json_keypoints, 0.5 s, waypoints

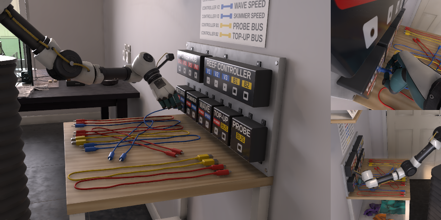R 541 -524 47, 40 -27 -88, -57 -82 0, 0, tips 15 39 105, 18 60 108, 6 45 63, -10 43 56, -22 42 51. Base. Camera -469 -1225 373, 77 58 -26, 60 -80 1
{"arm": {"points": [493.8, -491.4, 152.6, 546.9, -515.7, 47.2, 535.6, -532.2, 47.2], "thumb": [15.0, 39.3, 105.0], "index": [18.0, 60.5, 107.9], "middle": [6.3, 45.1, 62.5], "ring": [-10.0, 42.6, 55.8], "little": [-21.9, 41.8, 50.6]}, "base": [0.0, 0.0, 0.000]}

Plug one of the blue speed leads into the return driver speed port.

{"arm": {"points": [495.6, -492.1, 153.5, 552.5, -511.0, 48.3, 534.3, -538.0, 48.4], "thumb": [15.5, 26.6, 106.1], "index": [16.8, 69.5, 107.1], "middle": [6.3, 44.1, 67.5], "ring": [-10.0, 42.6, 58.8], "little": [-21.9, 39.8, 54.6]}, "base": [-0.4, 0.0, 0.000]}
